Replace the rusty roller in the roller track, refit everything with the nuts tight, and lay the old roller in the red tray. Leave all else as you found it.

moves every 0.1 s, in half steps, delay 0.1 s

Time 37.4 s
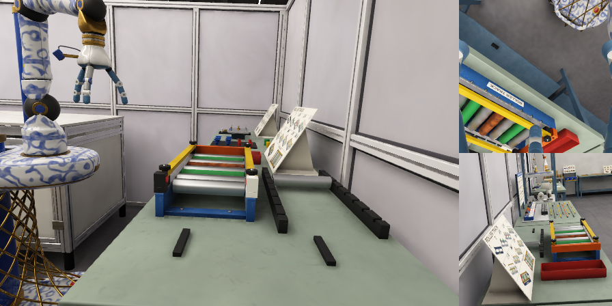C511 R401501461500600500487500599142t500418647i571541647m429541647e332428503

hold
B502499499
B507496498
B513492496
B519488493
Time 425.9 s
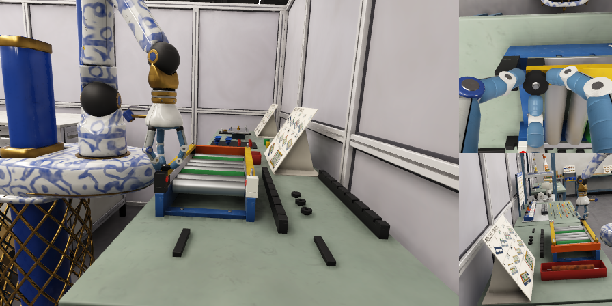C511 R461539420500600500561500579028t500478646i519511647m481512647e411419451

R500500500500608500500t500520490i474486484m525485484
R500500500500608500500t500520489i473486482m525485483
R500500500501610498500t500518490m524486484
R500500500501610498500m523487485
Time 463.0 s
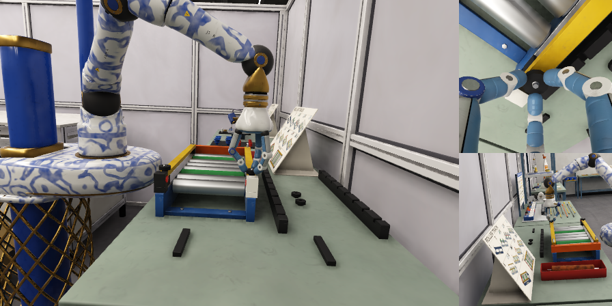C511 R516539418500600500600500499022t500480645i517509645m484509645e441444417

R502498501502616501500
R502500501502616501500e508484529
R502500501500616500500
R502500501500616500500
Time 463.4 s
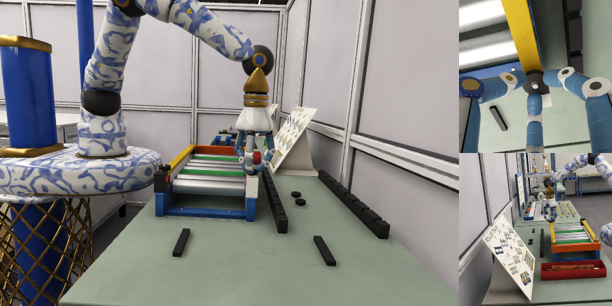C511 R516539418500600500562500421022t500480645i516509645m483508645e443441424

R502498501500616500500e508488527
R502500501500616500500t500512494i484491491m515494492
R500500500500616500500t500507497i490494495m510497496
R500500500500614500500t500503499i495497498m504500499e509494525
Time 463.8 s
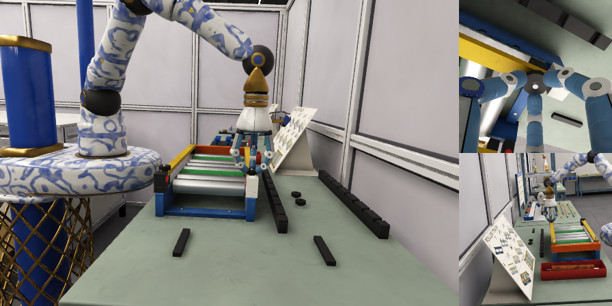C511 R516539418500600500477500403021t500481645i516509645m483509645e445438431

R501500498500616500500t500500501i497498498m502500499
R500506500502616501500t500497501i497500499m501499499
R500506500500608500500t500498501i496500499m502498499
R499504502499566502500t500501500i495499499m503496499
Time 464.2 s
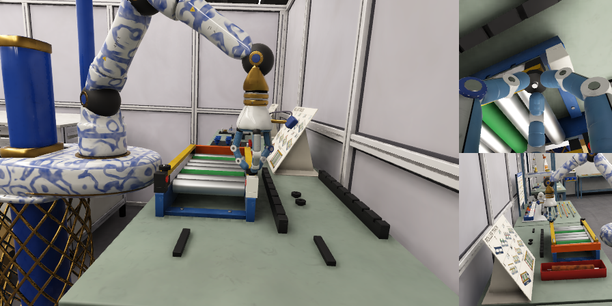C511 R516538417500600500410500457017t500484644i515507644m486510644e447436437

R501504503499522502500t500502499i494499498m504496498
Rt500503499i493498497m505495498
Rt500503499i492497497m506494497
Ri492497496m507494497
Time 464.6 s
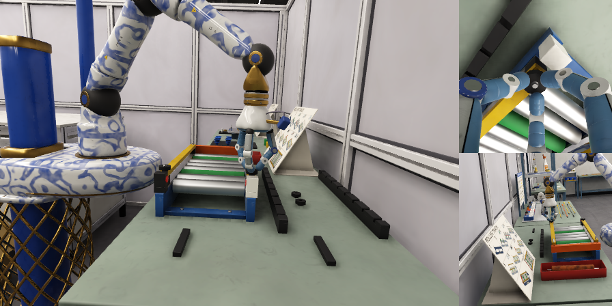C511 R516538417500600500401500485017t500484644i514507644m485510644e448436439

Rt500498500i496499498m503497498
R501502503t500492502i504504501m496501501
R501500503500496500500t500487503i509507502m491504502
R499498502500488500500i510507503m490504503
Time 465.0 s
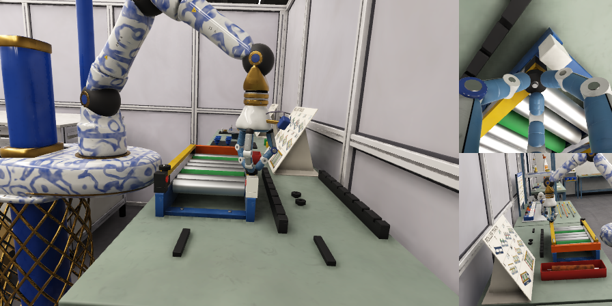C511 R516538417500600499401500485018t500483644i515507644m485510644e448436439

R498498499500452500500i509505502m491504502e492502482
R498500499500412500500i504502501m496502501
R500500500500396500500
R500500500500394500500
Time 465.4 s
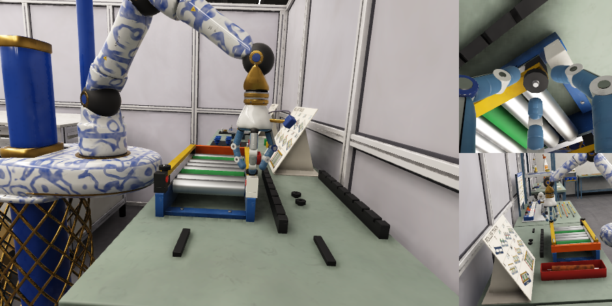C511 R516537418500600499413500451040t500473646i525514647m475514647e447436436

R500500500500394500500e490508470
R500500500500394500500
R500500500500394500500
R499500502500392500500
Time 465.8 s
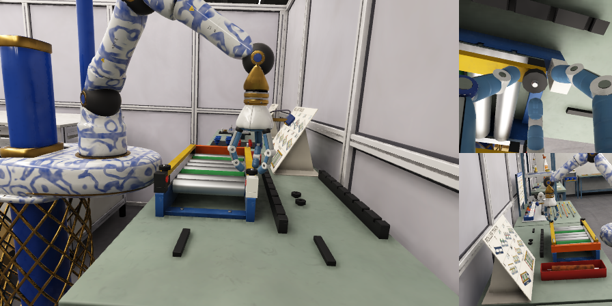C511 R516537418500600500476500403040t500473646i525514647m475514647e445437431

R500500500500392500500e489514468
R500500500500392500500
R500500500500394500500
R500500500500394500500
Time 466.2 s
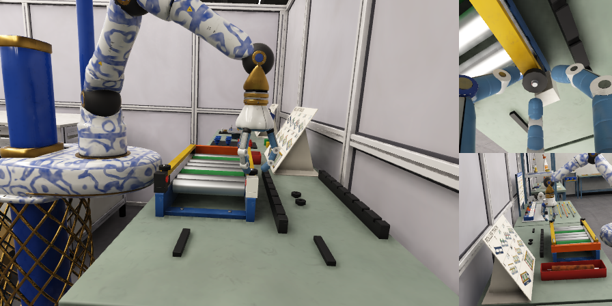C511 R516538418500600500555500417040t500473646i525514647m475514647e443440425

R498502499500394500500e490518466
R500500500500394500500
R500500500500396500500
R500500500498394499500e491522468
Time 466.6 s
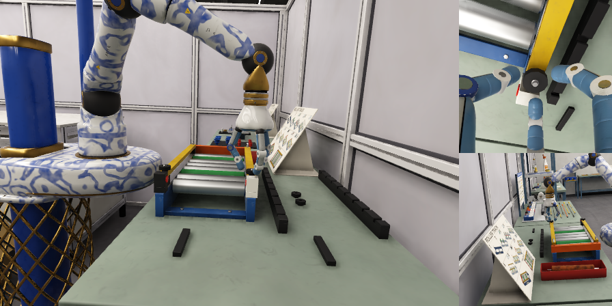C511 R516538418500600500599500483040t500473646i525514647m475514647e441443418

R500500500498392499500
R500500500500392500500
R500502500500394500500
R500504500500394500500e495530470
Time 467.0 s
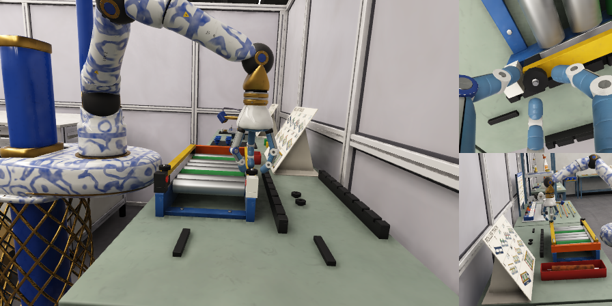C511 R516538418500600500579500561040t500473646i525514647m475514647e439448412

R500506500498396499500
R500506500498402499500
R499502502500440500500
R500500500500478500500
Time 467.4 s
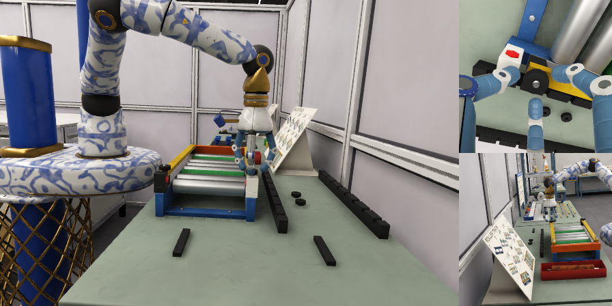C511 R516539418500600500513500599040t500473646i525514647m475514647e439454406

hold
hold
R498500499500502500500t500502500i497499500m503498500
R496502499500504500500t500504500i495497500m504497500
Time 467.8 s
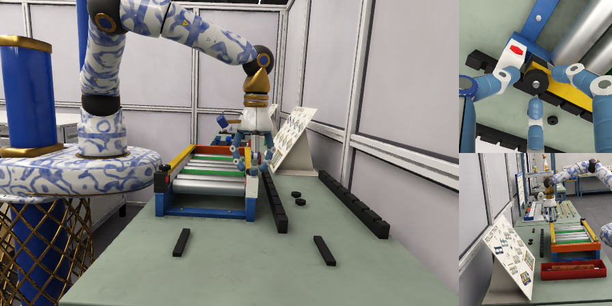C511 R516539418500600500503500600040t500473646i525514647m475514647e439455406

Rt500504500m505497500
R500500500500502500500t500504500i495497500m505497500e500506496
R500500500500502500500t500504500i496498500m504498500
R500500500500510500500t500502499i496498498m504498498
